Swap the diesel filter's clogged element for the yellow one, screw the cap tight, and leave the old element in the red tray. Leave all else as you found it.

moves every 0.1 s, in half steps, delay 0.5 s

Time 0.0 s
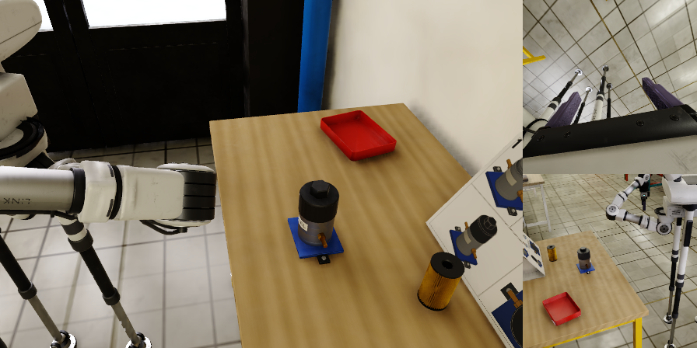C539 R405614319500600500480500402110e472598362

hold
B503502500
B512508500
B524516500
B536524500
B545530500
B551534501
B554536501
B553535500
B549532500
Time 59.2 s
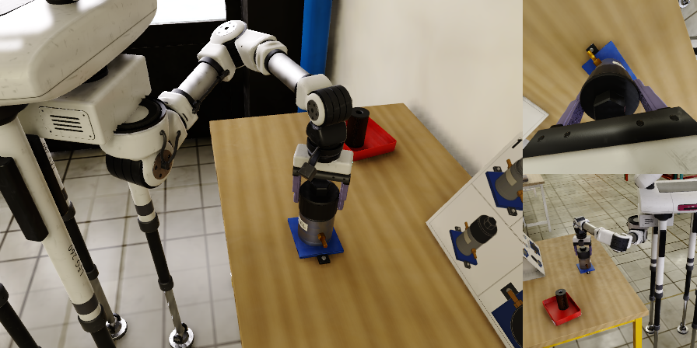C539 R531647410500600500403500525083e484590487

R500500500501622498500
R500500500499624497500e509532501
R499500502499624497500e498510503
R499500502499624497500
R499500502499622497500e497498501
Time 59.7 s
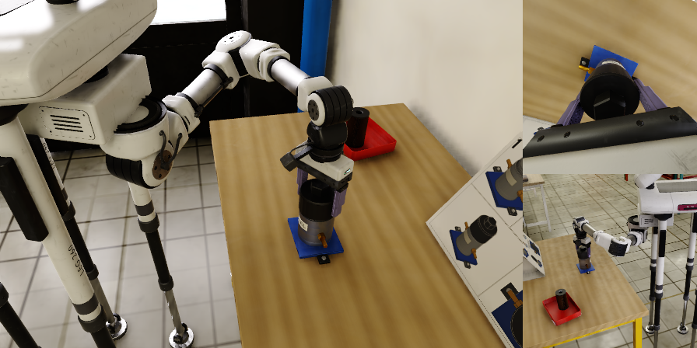C539 R531647409500600500447500585083e487599488

R499500502498622499500e496500502
R499500502498622499500e496500502
R499500502498624499500e496500502
R499500502498624499500
R501500503498622499500e496500502
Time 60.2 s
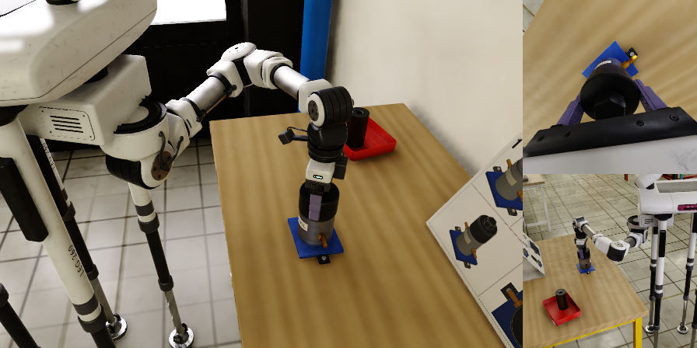C539 R531647409500600500550500586083e489603488

R501500503499622497500e495502504
R501500503499622497500e492486502
R501500503499624497500
R501500503499624497500e499508502
R502500504499622497500e495502504
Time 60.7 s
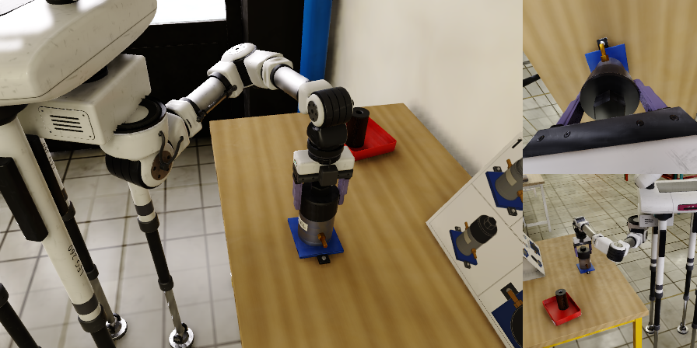C539 R531647409499600500600501495083e489604488

R502500504499622497500e496500502
R503500502499622497500e492492505
R502500501498616499510e496498502
R502500501498574499509
R502500501498530499500
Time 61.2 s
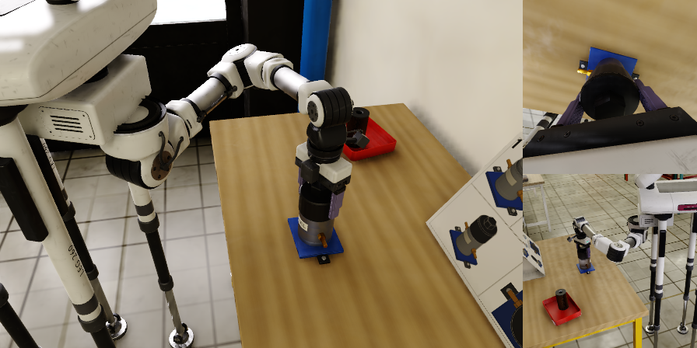C539 R530647409499600501542501409083e489603488

hold
hold
hold
hold
hold
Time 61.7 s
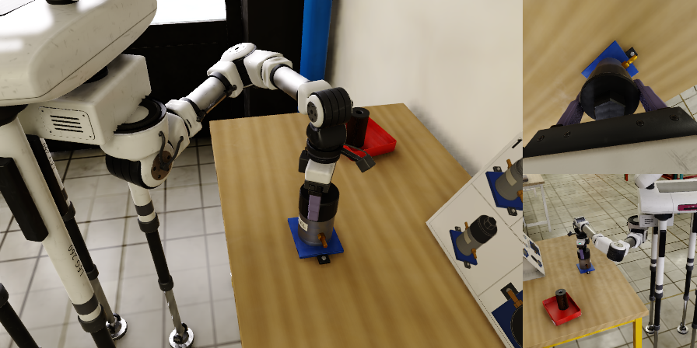C539 R531647410500600501467501405092e489603488

R500500500500452500500
R500500500500404500500
R500500500500378500500
R500500500500376500500
R500500500499376502500
R500500500499378502500
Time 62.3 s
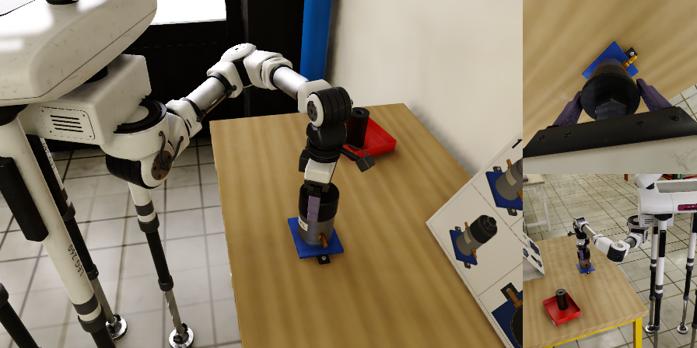C539 R531647410500600500470500405092e489604488

R500500500500378500500e489474498
R500500500500378500500e492482497
R500500500500376500500e499500502
R502500501500376500500e497496501
R500500500500378500500e501504503
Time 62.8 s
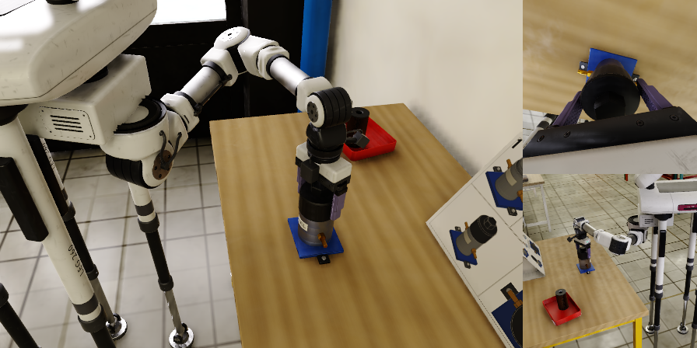C539 R531647409500600500576500435092e485591487

R500500500500378500500e497496501
R500500500499376502500e498502503
R500500500500376500500e497496501
R500500500500378500500e501504503
R500500500500378500500e498496499
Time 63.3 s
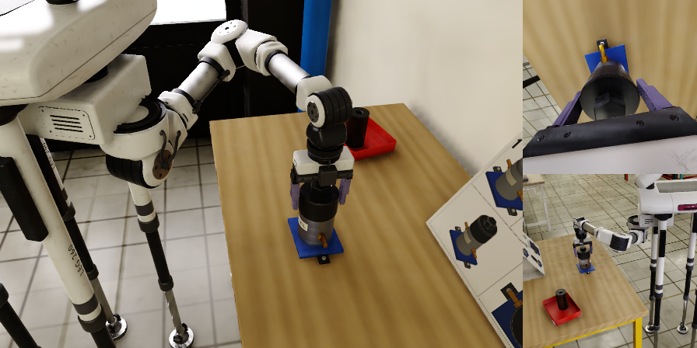C539 R531647410500600500596500527092e484590487

R500500500499376502500e503512502
R500500500500376500500e498498499
R500500500500378500500e502504501
R500500500500378500500e497490498
R500500500499378502500e502504501
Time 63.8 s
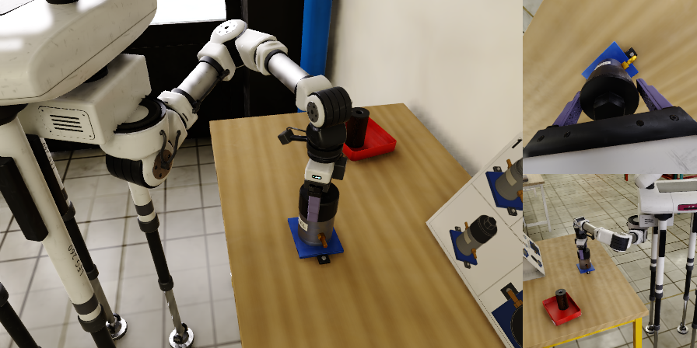C539 R531647410500600500522500598092e484589487

R500500500499384502477e498496499
R500500500500424500500
R500500500
hold
hold
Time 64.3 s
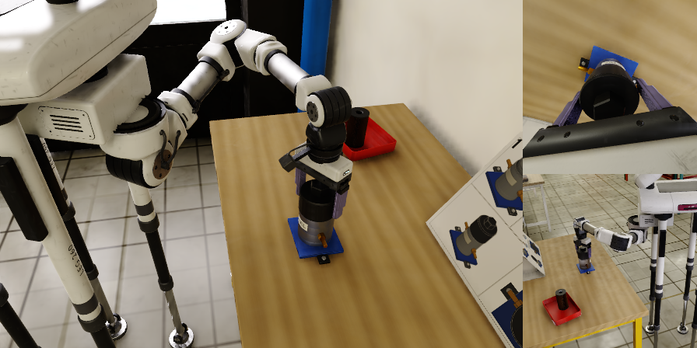C539 R531647410500600500417500556092e484589487

hold
R500500500500508500500
R500500500500548500500
R500500500500592500500
R500500500500618500500e518552509
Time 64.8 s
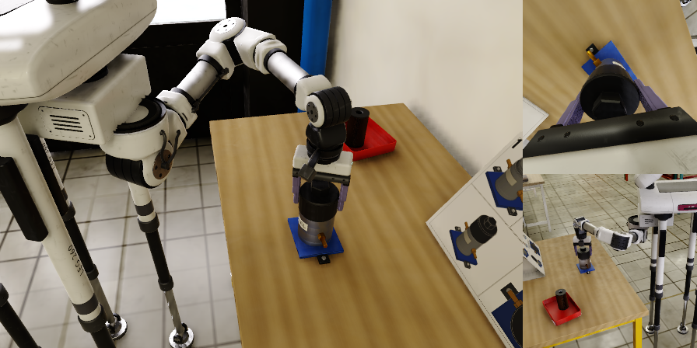C539 R531647410500600500403500525083e483588486

R500500500500622500500
R500500500500622500500
R499500502501622498500
R499500502499624497500e506528502
R499500502499624497500e500508500
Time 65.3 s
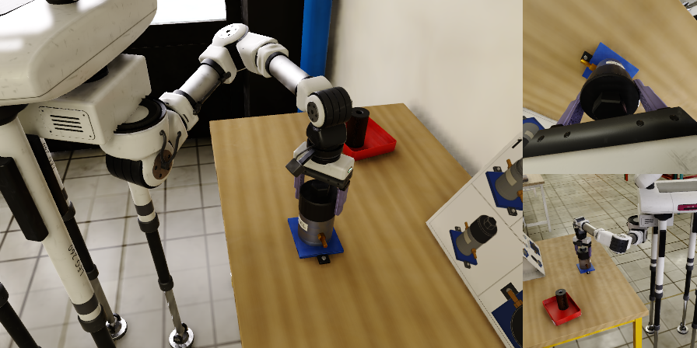C539 R531647409500600500430500571083e486594488

R499500502499622497500
R499500502500622500500e499502502
R499500502500624500500e498502503
R499500502501624498500e496494502
R499500502501622498500e495496504
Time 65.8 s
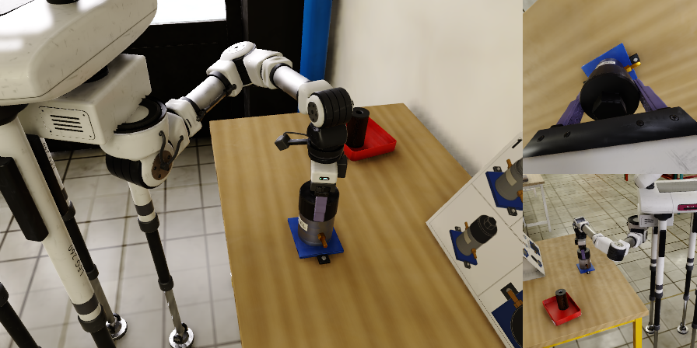C539 R531647409500600500531500595083e489603488

R501500503499622497500
R501500503499622497500e496500502
R501500503499624497500e495500504
R501500503499624497500e494492501
R501500503499622497500e496500502
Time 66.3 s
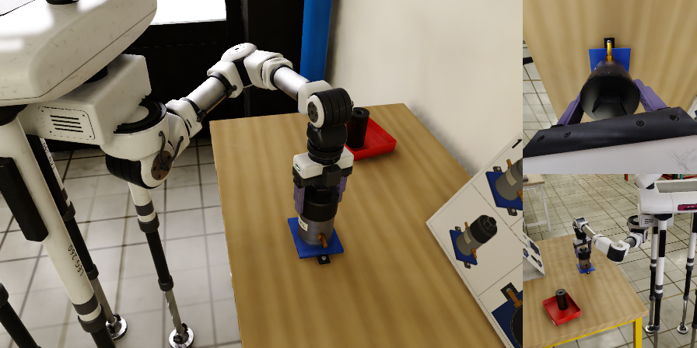C539 R531648409499600500599500517083e489603488

R501500503499622497500e498508503
R502500501498622499500e495498504
R502500501498624499500
R502500501498616499510e492492505
R502500501498574499509e488480504
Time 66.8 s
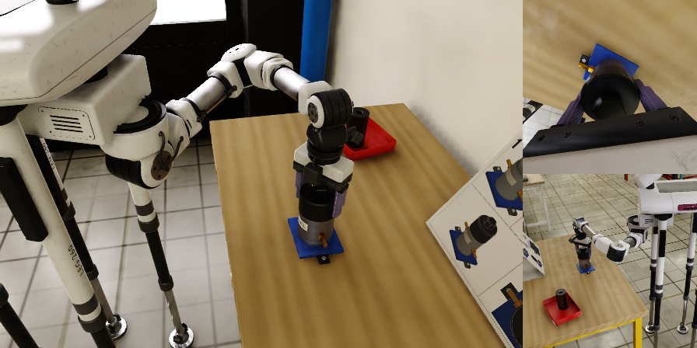C539 R530648409499600501561501421083e489603488

R502500501498530499500
hold
R500500500498492499500
R500500500498450499500
R500500500500406500500
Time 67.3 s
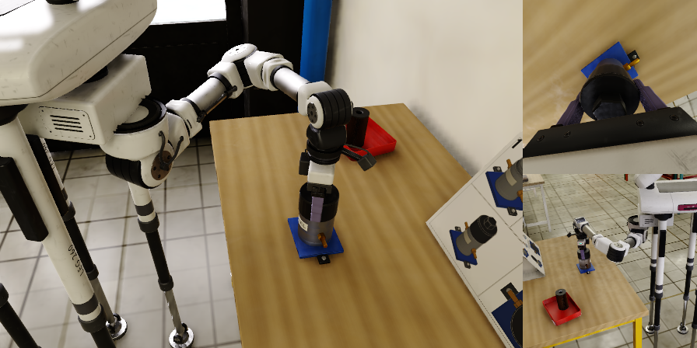C539 R530648409500600501470501405083e489602488

R500500500499382502500
R500500500499378502500
R500500500499376502500
R500500500500376500500e489468495
R500500500500376500500e492480497
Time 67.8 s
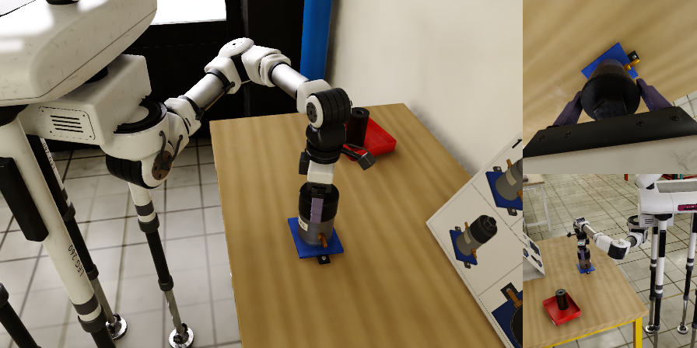C539 R531648410500600500499500400092e487598488

R500500500500378500500e499500502
R500500500499378502500e500500500
R500500500499378502500e503510502
R500500500500376500500e497498501
R500500500500376500500e502506501
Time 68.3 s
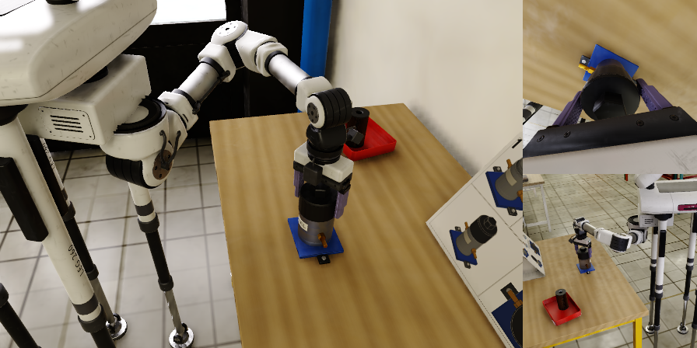C539 R531648409500600500588500453092e484589487

R500500500500378500500e498494499
R500500500500378500500e502504501
R500500500500376500500e498496499
R500500500499376502500e502508501
R500500500499378502500e498494499
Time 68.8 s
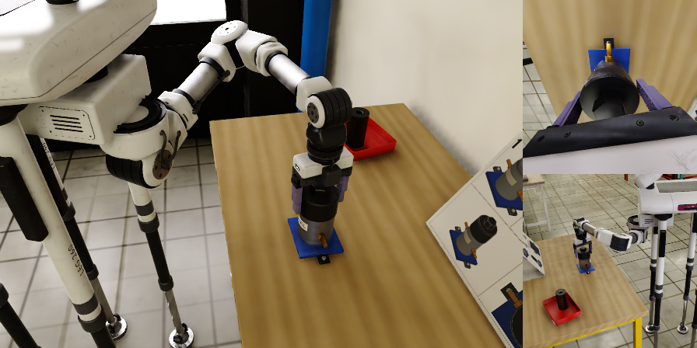C539 R531648410500600500583500556092e484590487

R500500500500378500500e502504501
R500500500500376500500e496492500
R500500500499376502500e502506501
R500500500499378502500e498494499
R500500500500386500477e500494496
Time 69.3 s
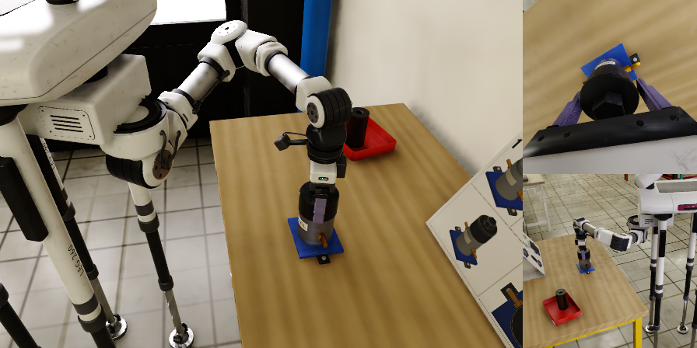C539 R531648410500600500500500600092e484590487

R500500500502426501500
R500500500500470500500
R500500500500494500500
hold
hold
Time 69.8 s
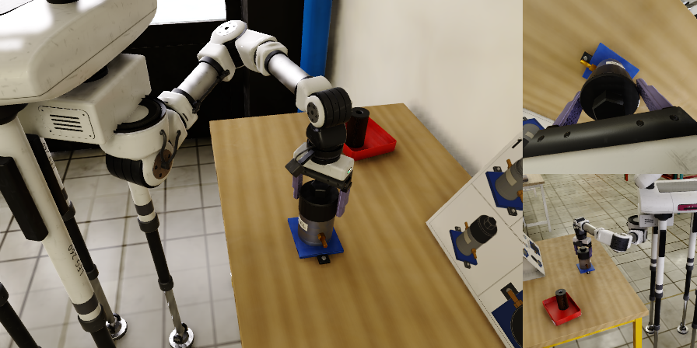C539 R531648410500600500408500538092e483589487

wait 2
R500500500500550500500
R500500500500600500500e515546510
R500500500500626500500
R500500500500626500500
R500500500498626499500
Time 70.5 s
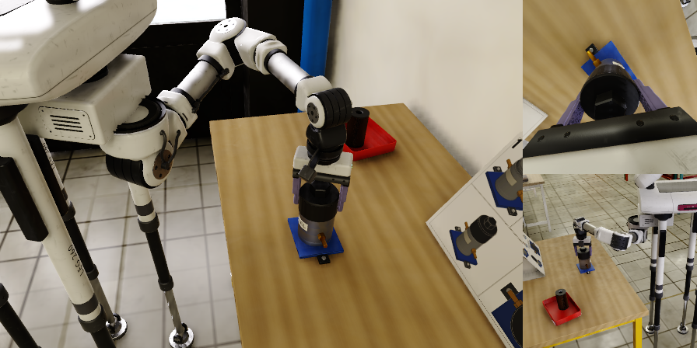C539 R531648410500600500403500525082e483588486

R499500502498626499500
R499500502499626497500e506528502
R499500502499624497500e502514501
R499500502498624499500
R499500502498626499500e496500502
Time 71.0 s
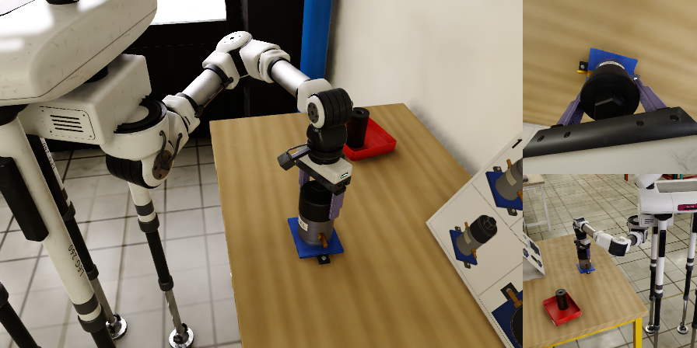C539 R531648409500600500449500586082e487597488

R499500502498626499500
R499500502498626499500e494492501
R499500502498626499500e497498501
R501500503498626499500e496500502
R501500503498626499500e497500501
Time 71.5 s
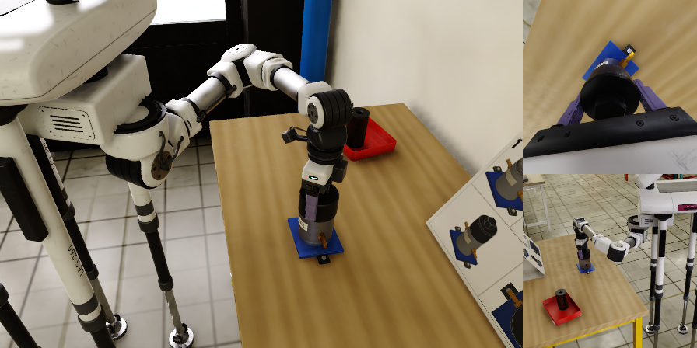C539 R531648409500600500554500584082e489605488

R501500503498626499500
R501500503498626499500e496500502
R501500503498626499500e496500502
R501500503498626499500e493494503
R502500501498622499500e495498504
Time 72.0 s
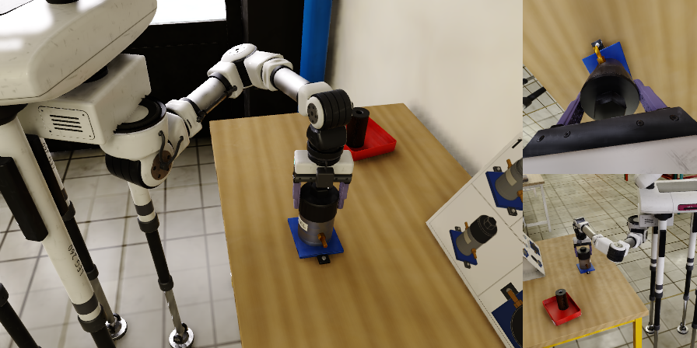C539 R531648409499600500597501478082e489604488

R502500501498600499500
R502500501498578499500
R502500501498556499500
R499500502498540499500
R499500502498526499500
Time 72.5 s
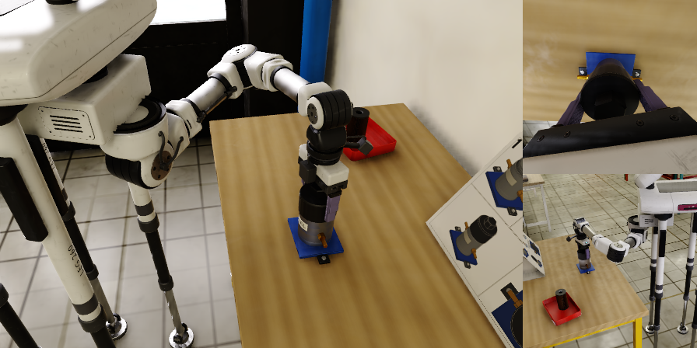C539 R530648409499600501523501403082e489604488

hold
hold
R499500502499506502517
hold
hold
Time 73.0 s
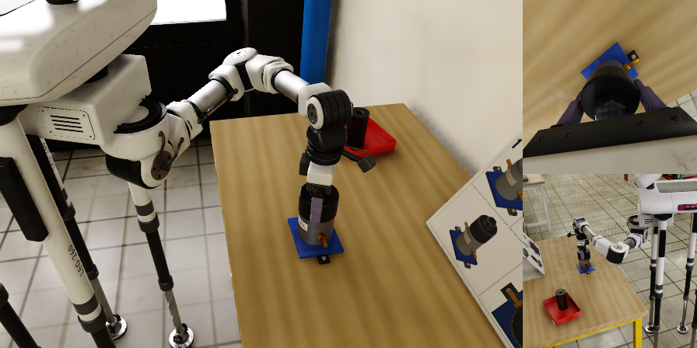C539 R531648409500600501473501404083e490607488

hold
hold
hold
R500496500500500500511e497490501
R500478500e491462499
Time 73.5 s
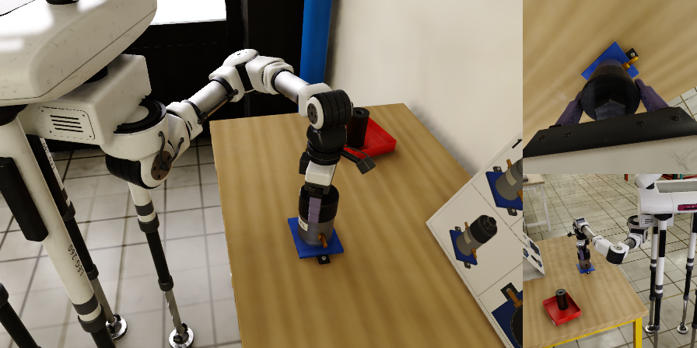C539 R531648410500600500468500405100e490607488

R500454500e485440498
R498418499e484428492
R496390500
R480386502
R463402503
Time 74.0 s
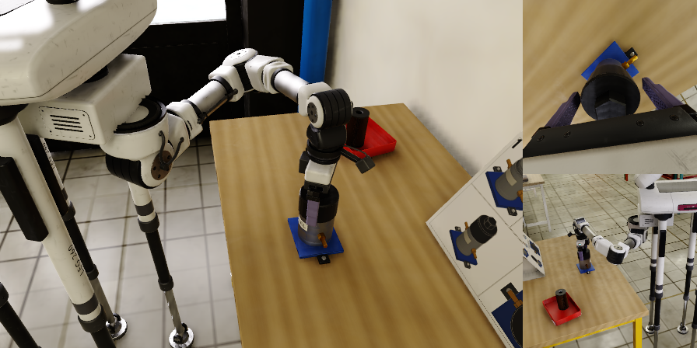C539 R531647410500600500468500405110e489604488

R462432504
R472460503
R487484501
R496494500500500500500
hold
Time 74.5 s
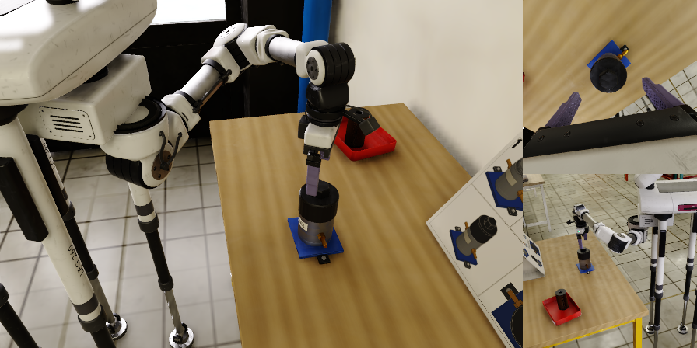C539 R528625410500600500468500405110e486591486

hold
hold
hold
hold
hold
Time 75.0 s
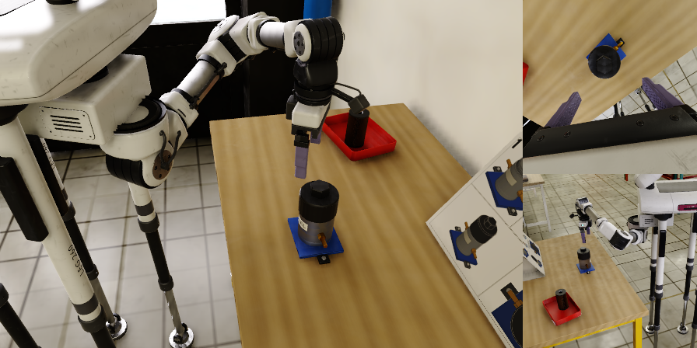C539 R523617410500600500468500405110e483587486

hold
hold
hold
hold
hold
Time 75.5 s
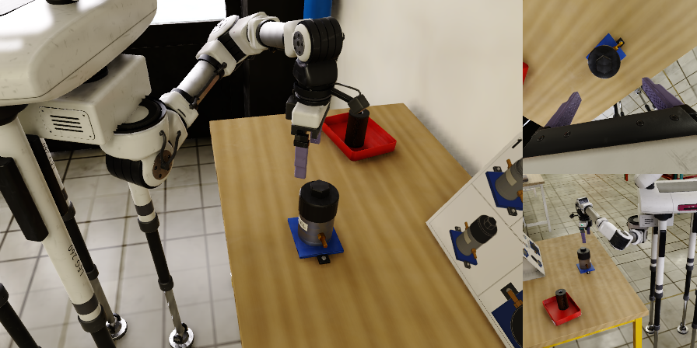C539 R523617410500600500468500405110e483587486

hold
hold
hold
hold
hold
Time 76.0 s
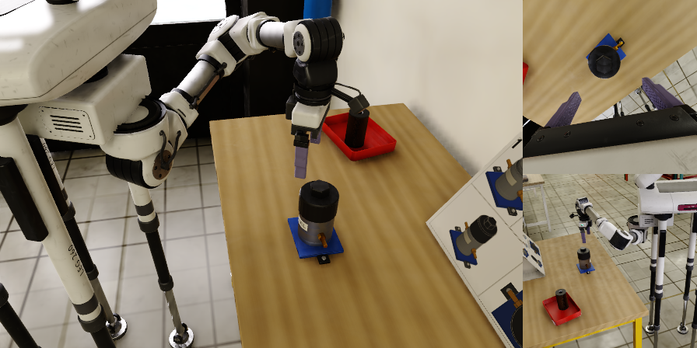C539 R523617410500600500468500405110e483587486

done
